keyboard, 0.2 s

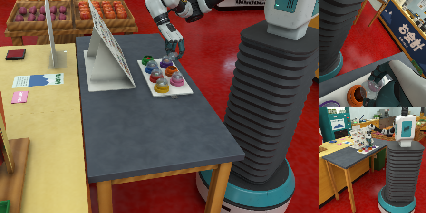R 88 540 1248, 0 100 1, 74 0 -67, 37, tips 15 20 124, 23 72 125, 6 73 125, -10 43 56, -22 42 50. Base. Camera 1463, 3 55 84, 100 -5 0

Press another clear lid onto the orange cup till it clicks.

> a1 w1 x14 B 0 1 0.4
